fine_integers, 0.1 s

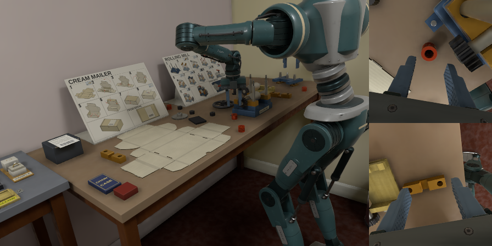R 378 -309 164, -1 1 -100, -98 -21 0, 58. L 336 168 77, -1 0 -100, -68 -73 1, 41. Base. Camera -609 1066 471, 79 -51 -34, -57 -81 -10
37844,-30920,16430,-24401,19693,178,5797,33622,16842,7729,29223,-11468,-141,4145,0,0,0

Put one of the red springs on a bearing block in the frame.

37939,-31830,16230,-24425,19730,122,5797,33632,16870,7745,29225,-11458,-136,4145,-9,5,0
